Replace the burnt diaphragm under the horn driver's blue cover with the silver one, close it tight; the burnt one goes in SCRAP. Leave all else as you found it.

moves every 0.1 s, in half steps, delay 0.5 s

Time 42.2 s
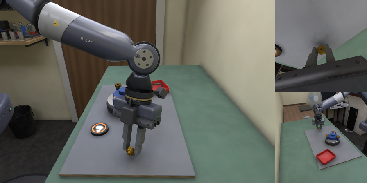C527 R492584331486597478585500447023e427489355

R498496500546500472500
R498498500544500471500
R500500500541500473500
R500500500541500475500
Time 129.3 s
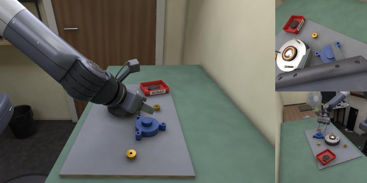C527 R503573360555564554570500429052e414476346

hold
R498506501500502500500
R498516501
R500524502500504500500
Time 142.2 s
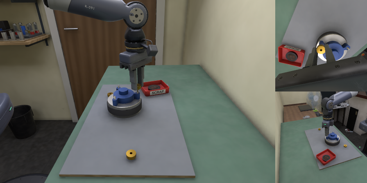C527 R497567386500600500435500424023e419478375

R499506498500440500500
R499508498500434500500
R498508500500438498500
R498508500500460498500
R498506500500482500500
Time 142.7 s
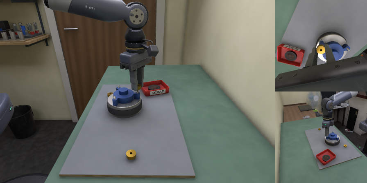C527 R497567386500600500442500419023e419478375

R498502500500494500500
hold
hold
R498500500500532500500
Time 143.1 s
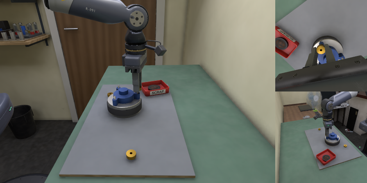C527 R497569386500600500481500402023e419479375

R498500500500564500500
R498500500500586500500
R498500500500600500500
R498500500502606500500
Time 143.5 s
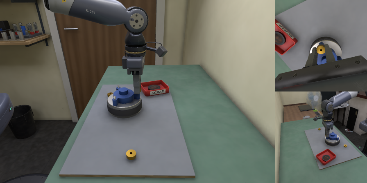C527 R497570386500600500489500401023e419479375

R498500500502604499500
R498500500502606500500
R498500500502604500500
R498500500502606499500
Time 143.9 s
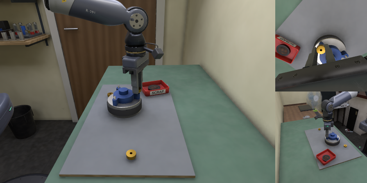C527 R497570386500600500450500413023e419479375

R498500500502606500500
R498500500502608500500
R498500500502608500500
R498500500502606500500
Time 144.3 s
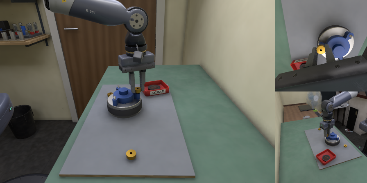C527 R497570386500600500403500475023e419479375

R498500500502606500500
R498500500502606500500
R498500500502606500500
R498500500502606500500
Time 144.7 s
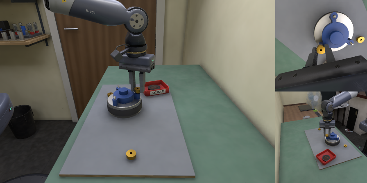C527 R497570386500600500420500560023e419479375

R498500500502604499500
R498500500502604499500
R498500500504604499500
R498500500504604499500
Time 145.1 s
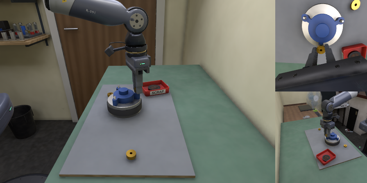C527 R497570386500600499489501599023e420479376

R498500500502608499500
R498500500502606499500
R498500500502606499500
R498500500502606499500
